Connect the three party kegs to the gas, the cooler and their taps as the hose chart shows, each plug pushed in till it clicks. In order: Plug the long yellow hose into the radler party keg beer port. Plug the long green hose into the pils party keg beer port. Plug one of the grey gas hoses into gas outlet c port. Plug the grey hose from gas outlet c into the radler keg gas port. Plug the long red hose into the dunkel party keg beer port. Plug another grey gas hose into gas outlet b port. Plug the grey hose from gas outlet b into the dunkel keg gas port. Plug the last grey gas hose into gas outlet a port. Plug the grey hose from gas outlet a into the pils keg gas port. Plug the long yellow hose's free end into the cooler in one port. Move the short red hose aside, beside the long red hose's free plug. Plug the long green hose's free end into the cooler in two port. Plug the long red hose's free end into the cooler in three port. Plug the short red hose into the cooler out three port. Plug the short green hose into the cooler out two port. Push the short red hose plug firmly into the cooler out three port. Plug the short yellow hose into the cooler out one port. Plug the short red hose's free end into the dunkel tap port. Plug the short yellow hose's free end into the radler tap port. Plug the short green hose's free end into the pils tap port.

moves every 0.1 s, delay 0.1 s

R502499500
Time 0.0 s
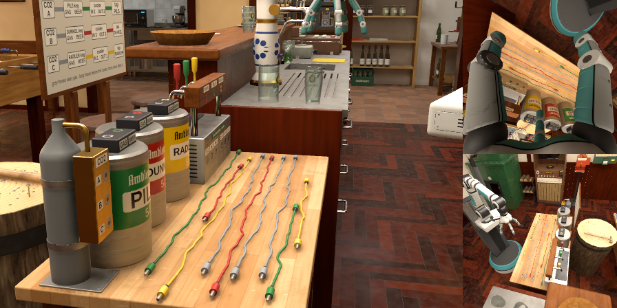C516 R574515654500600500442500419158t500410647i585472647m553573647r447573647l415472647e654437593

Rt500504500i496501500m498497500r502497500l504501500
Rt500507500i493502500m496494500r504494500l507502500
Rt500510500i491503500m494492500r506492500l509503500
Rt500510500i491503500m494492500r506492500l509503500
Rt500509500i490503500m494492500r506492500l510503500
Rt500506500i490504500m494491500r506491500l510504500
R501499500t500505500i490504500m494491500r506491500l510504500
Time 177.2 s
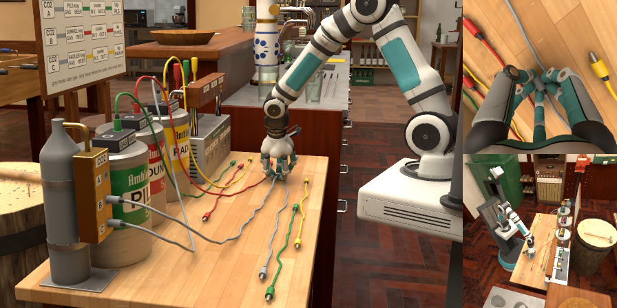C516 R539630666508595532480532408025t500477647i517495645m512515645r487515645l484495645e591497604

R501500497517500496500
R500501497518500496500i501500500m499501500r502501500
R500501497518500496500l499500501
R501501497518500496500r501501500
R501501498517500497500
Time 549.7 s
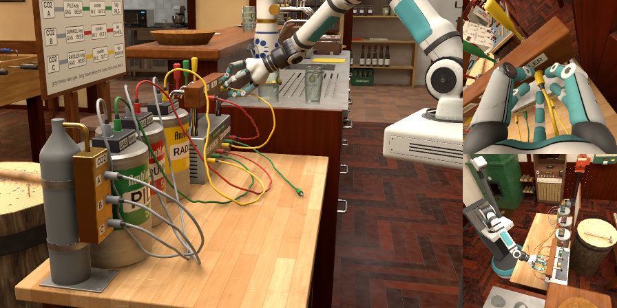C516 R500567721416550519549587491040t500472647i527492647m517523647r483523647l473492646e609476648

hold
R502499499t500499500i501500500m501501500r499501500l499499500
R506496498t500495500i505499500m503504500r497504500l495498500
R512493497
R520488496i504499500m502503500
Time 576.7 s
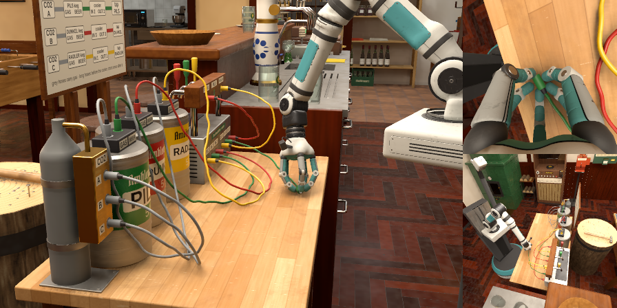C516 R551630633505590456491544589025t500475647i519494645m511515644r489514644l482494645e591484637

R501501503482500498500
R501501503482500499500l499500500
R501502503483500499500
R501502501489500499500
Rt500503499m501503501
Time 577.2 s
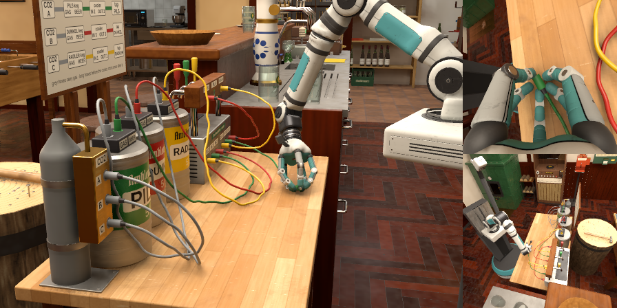C516 R551629634507571430493570571025t500475647i520494645m511514644r489514644l481493645e587495649

R502502498498500500500m501504502
hold
Rt500502499m501503501
Rt500501500m500501500r500501500
Rt500499500m500500499
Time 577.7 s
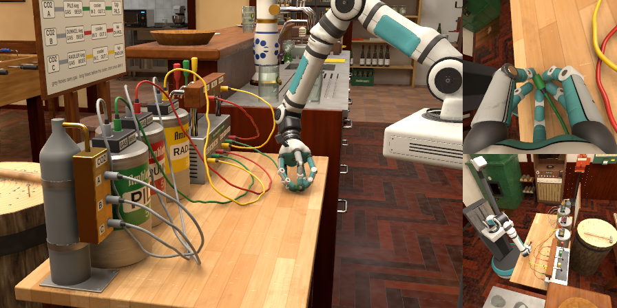C516 R551628635507569428493572569025t500474647i520494645m511514644r489514644l480493645e587496650

Ri501500500m501501500r499501500l499500500
Rt500499499i502499500l498499500
Rm501503501r499503501
hold
Rm502504501r498504501
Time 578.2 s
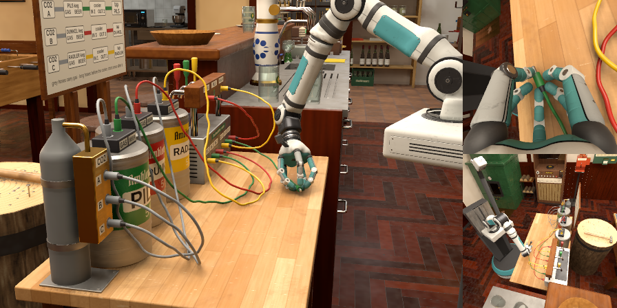C516 R551629635507569428493572569024t500473647i521493645m511513643r489512643l479493645e587497650

Rt500502500i501500501m503506504r498506503l499500501
Rt500505500i498501501m501503504r500503503l502501501
Rt500505500l502501501
Rt500505500i496501501l503501501
Rt500502500i499500500m499502501l501501500
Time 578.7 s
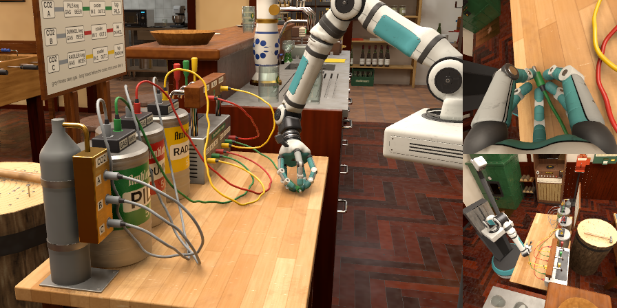C516 R551628635507569428493572569023t500476647i521493646m511513645r489513645l479493646e587496650

Rt500502499i498501499m499501500r501501500l502501499
Ri498501499l502501499
Rm499501500
Rr501501501
Rm499501501
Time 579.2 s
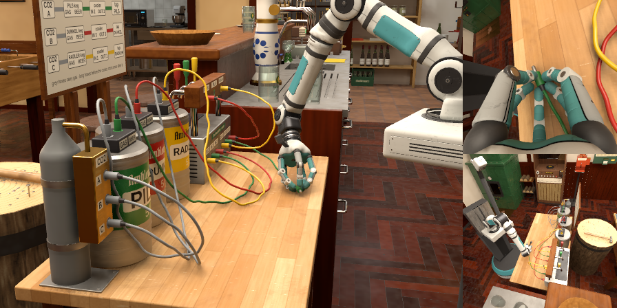C516 R551629634507569428493573568019t500480646i518494646m511512645r489512645l482494646e587497650

hold
hold
Rt500501500i499500500m498500500r502501500l502500500
Rt500506498i493502496m494495496r506496497l508502496
Rt500511495i486505492m490489492r510490492l514505492
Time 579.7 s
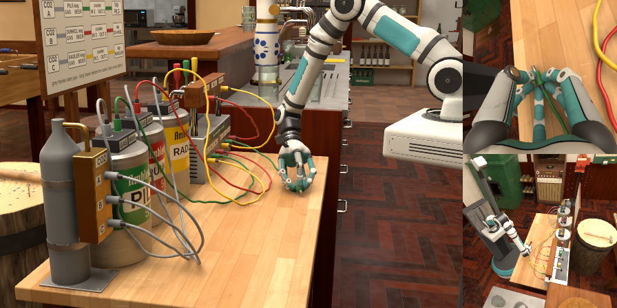C516 R551629634507569428493573568018t500480646i517494646m511512646r489511645l483494646e587497650

Rt500512493i483506489m488487489r512487489l516506489
Rt500510495i485505491m488488490l514505491
hold
R501499500
Rr511489491
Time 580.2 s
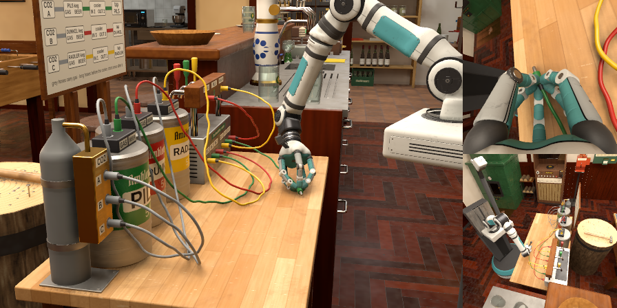C516 R551629634507568427493573568009t500487643i512496643m509508644r491508643l488496643e587497650

Rm488488490
R501496500
R501491500r512488490
R501485500
R501479500
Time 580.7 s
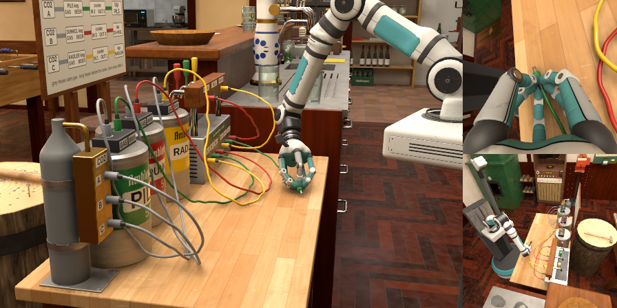C516 R551628634507568427493573568009t500487643i512496643m509508644r491508644l488496643e587496650

R501476500
R501476500
R501484500
R501493501
hold
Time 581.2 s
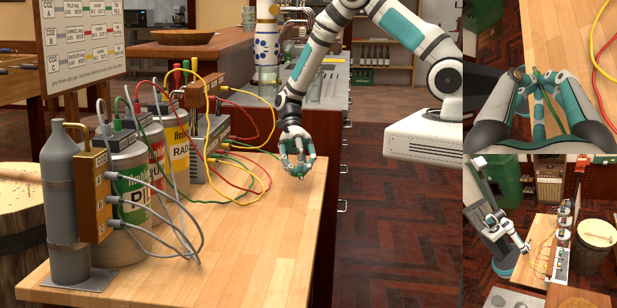C516 R551617634507568427493573568009t500487643i512496643m509508644r491508644l488495643e592489646

hold
R500490506499506500500
R499480512499512501500
R498474516499516502500
R497472518499518502500
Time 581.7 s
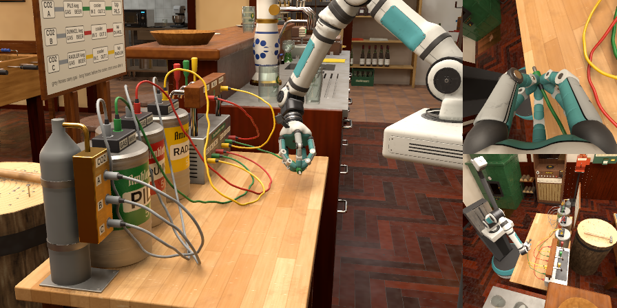C516 R550613637500568426499574568009t500487643i512496643m509508644r491508644l488495643e595486647

R496471519499519502500
R494472520499519502500
R494472520498519502500
R493472520498519502500
R493473520499519502500
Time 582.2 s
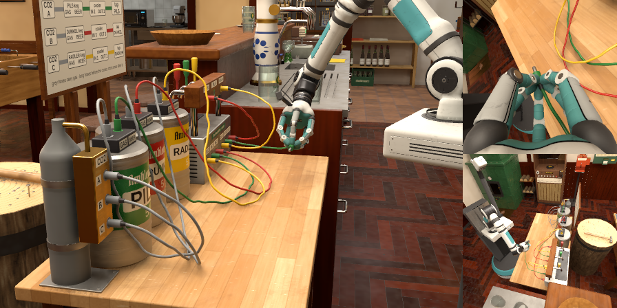C516 R547598647472566430519575563009t500487643i512496643m509508644r491508644l488495643e608476646

R493473520499519503500
R493473520498519503500
R492473520498519502500
R492474520499519502500
R492474520499519503500
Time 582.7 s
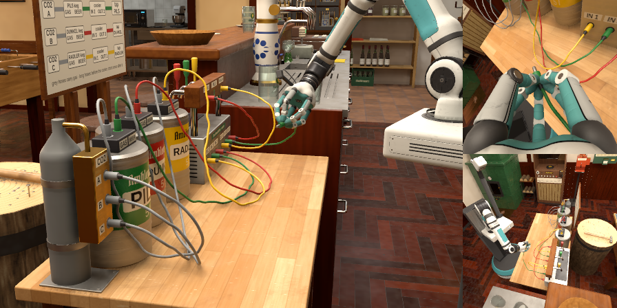C516 R541583658447562443537578550009t500487643i512496644m509508644r491508644l488495643e618469641

R491475520499519503500
R490476520498519502500
R489477520498519502500
R488478520499519502500
R486481520499519502500
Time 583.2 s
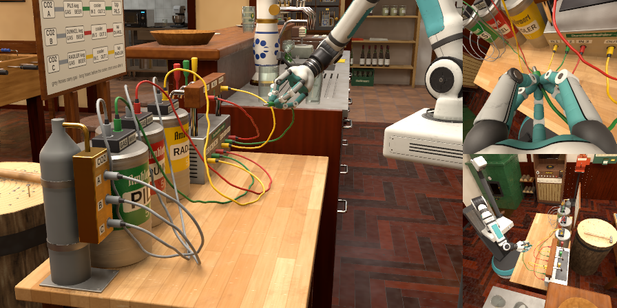C516 R535570670427558464549581533009t500487643i512496644m509508644r491508644l488495643e625463634

R483484520499519503500
R480487520499519502500
R478491520499519501500
R476496520499519501500
R475501520499519501500
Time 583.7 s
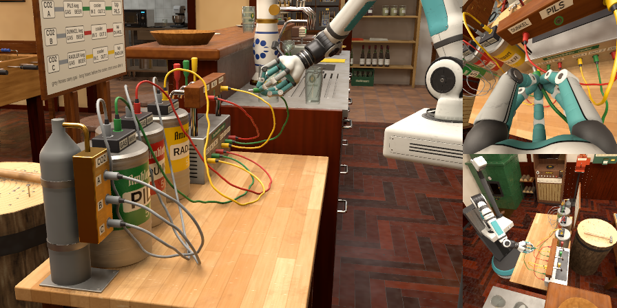C516 R524563682417556490555583512009t500487643i512496644m509508644r491508644l488495643e626461630

R476506518499518500500
R476509516499516500500
R477510513499513499500
R479510511499510499500
R482506507
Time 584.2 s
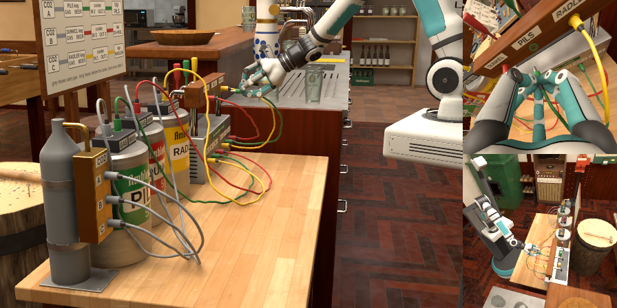C516 R511566692418556514556583493009t500487643i512496644m509508644r491508644l488495643e619464632

R485502505500502500500
R488498503
R492499502
R496499501
R499499500
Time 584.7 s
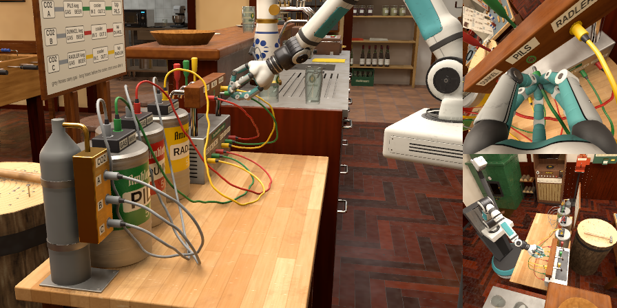C516 R502568695419557517556582489009t500487643i512496644m509508644r491508644l488495643e613467634

R500498500
hold
hold
hold
R496498502
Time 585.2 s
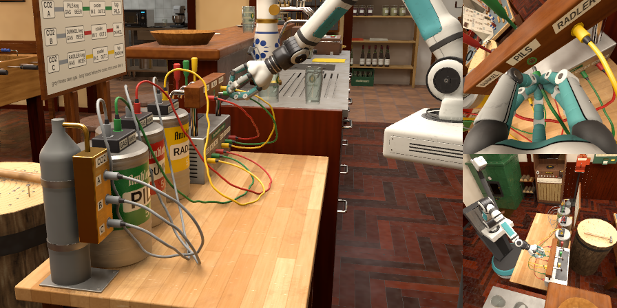C516 R502568695419557518556582489009t500487643i512496644m509508644r491508644l488495643e613467634

R492498503
R493499502
R496499501
R498498501
R498498501
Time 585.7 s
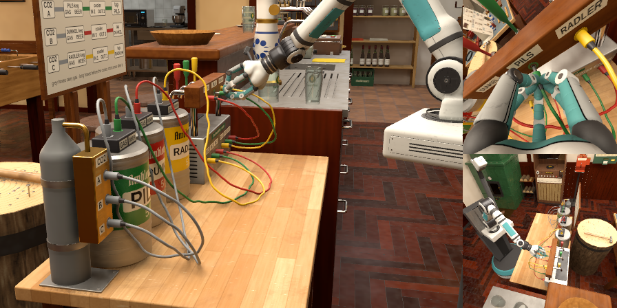C516 R498568696419557517556582489009t500487643i512496644m509508644r491508644l488495643e611469635

R498499501
R498499501
hold
hold
hold
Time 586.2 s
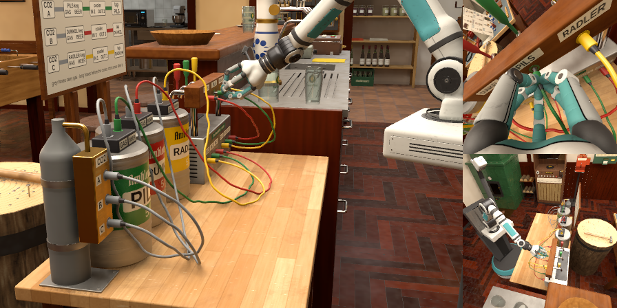C516 R497568697419557517556582489009t500487643i512496644m509508644r491508644l488495643e610469635

R497499501500501501500t500514491i478507484m484482483r516482483l521508485
R493499502501501502500t500515490i476508482m483480481r517481481l523508483
R489500502501500502500t500515490m482480481r517480481
R488500503501500502500l523508483
R489499503
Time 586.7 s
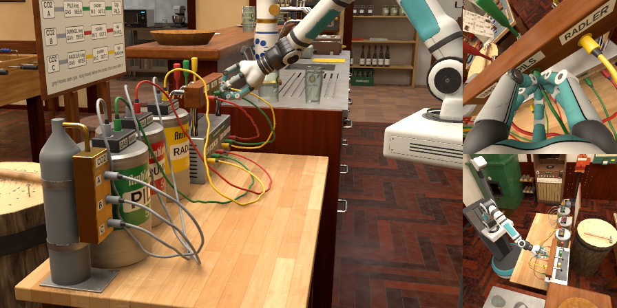C516 R495568697419555518554583489008t500489642i511497643m509508644r491508644l489497643e609470636

R488499503500500501500
R490499502499500499500
R490497502499500497500
R490497502499500496500
R491497502500500497500
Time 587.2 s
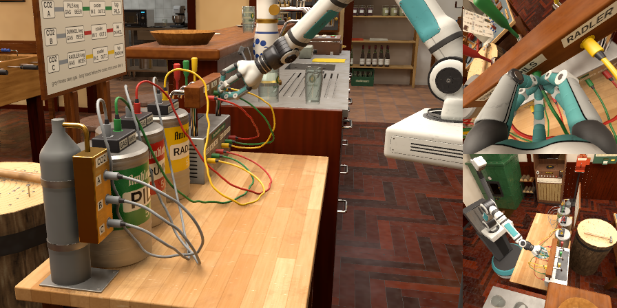C516 R494568697420557518556582489008t500490642i511497643m509509644r491509644l489497643e608471636

R494498501
R498499501501500502500
R502499500500500504500
R505499499500500504500
R505499499
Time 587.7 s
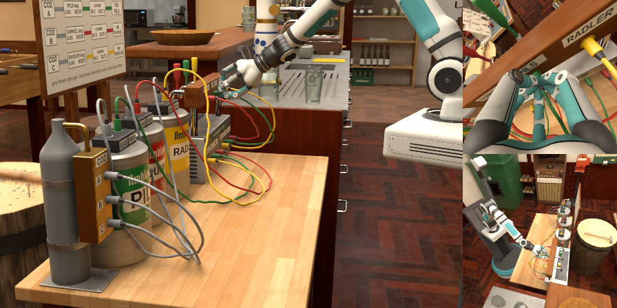C516 R494568697420558518557582489007t500490642i511497643m509508644r491508644l489497643e608470636

hold
hold
R502499500
R501499500t500507495i485505489m487487487r513488488l515505489
Rt500494501i501500498m498502497r502502498l499500498
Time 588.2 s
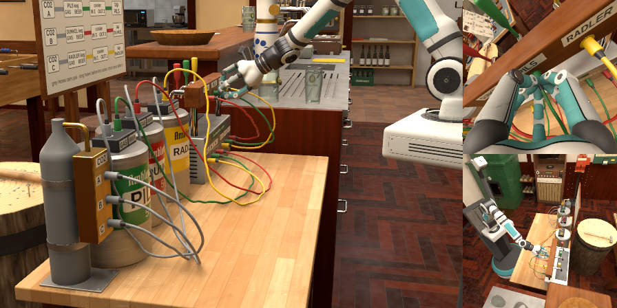C516 R494568697419556518555583489007t500489642i511496643m509508644r491508644l489496643e609470636

R502499500t500485504i513496503m506512502r495513502l487496503
Rt500484505i515495504m507515503r493515503l485495504
R503499500i514496503m507514503r493515503l486496504
Rt500496501i506498502m503506502r496506502l494498502
Ri501500500m501501500r499501500
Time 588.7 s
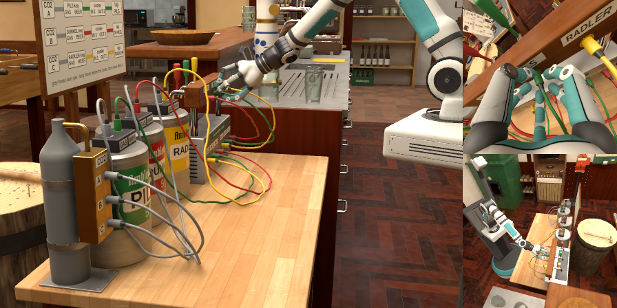C516 R494568697419556518555583489036t500473647i524492646m515521646r485521646l476492646e609470636

Rm500499500
hold
R502498499t500498500i502499500m501501500r499501500l499500500
R506496499t500495500i505498500m503504500r497504500l495499500
R512492498
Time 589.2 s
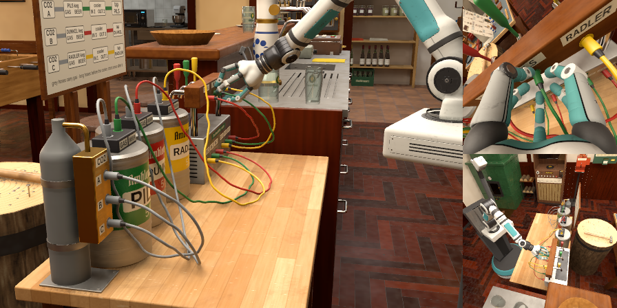C516 R495568697419556518555583489040t500472647i526492647m516522647r484523646l474491647e609470636

R519487496
R525483495
R530479494
R532476493
R529468494
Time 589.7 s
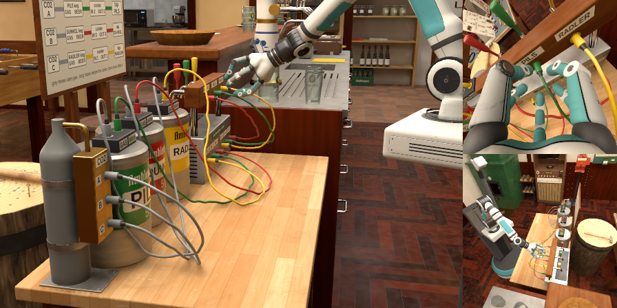C516 R505561695419556518555583489049t500468647i531490647m519526647r481527646l469490647e618464630

R525461494
R522459495
R520462496
R516469497
R513476498
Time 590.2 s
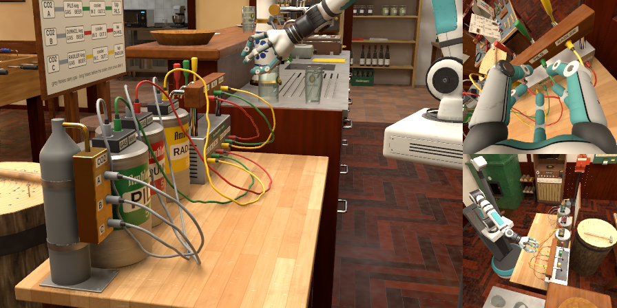C516 R518541692419556518555583489049t500468647i531490647m519526647r481527646l469490647e633457618

R509484499
R505490499
hold
hold
hold
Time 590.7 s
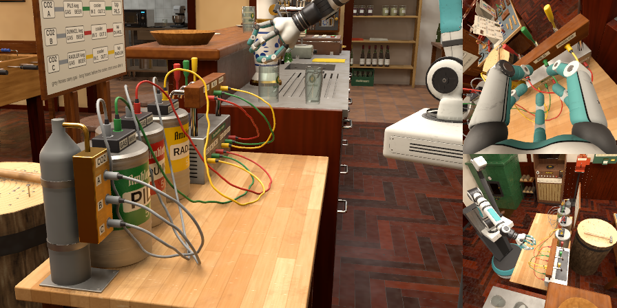C516 R522534691419556518555583489049t500468647i531490647m519526647r481527646l469490647e638456614

hold
hold
hold
hold
hold
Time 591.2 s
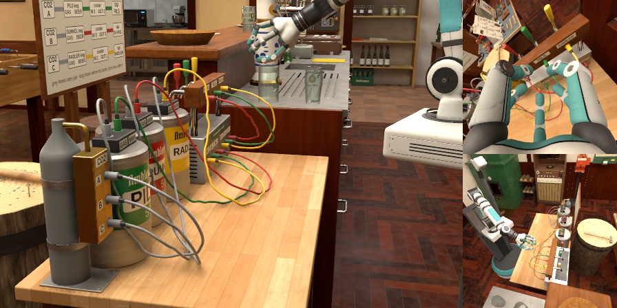C516 R522534691419556518555583489049t500468647i531490647m519526647r481527646l469490647e638456614

hold
hold
hold
hold
hold
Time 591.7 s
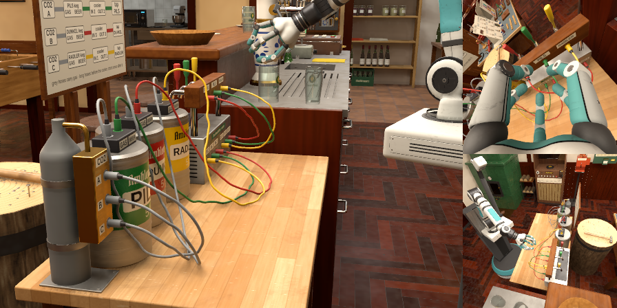C516 R522534691419556518555583489049t500468647i531490647m519526647r481527646l469490647e638456614

hold
hold
hold
hold
hold
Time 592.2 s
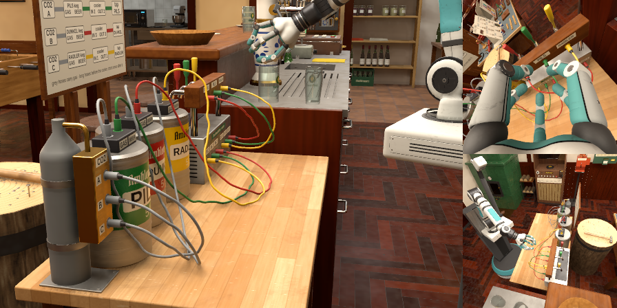C516 R522534691419556518555583489049t500468647i531490647m519526647r481527646l469490647e638456614

done
